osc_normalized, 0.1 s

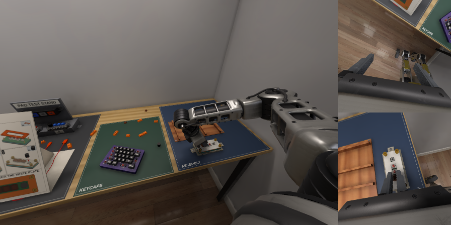R 349 -360 869, -16 -57 -80, -96 27 0, 11. L 297 313 1080, 0 0 -100, 0 -100 0, 110. Base. Head -29 36. Camera 117 -42 1301, 71 -39 -58, -48 -88 0

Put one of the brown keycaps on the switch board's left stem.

[0.000, 0.002, -0.006, 0.000, 0.000, 0.000, 0.83, 0.000, 0.000, 0.000, 0.000, 0.000, 0.000, -1.00, 0.000, 0.000, 0.000, 0.000, 0.000]
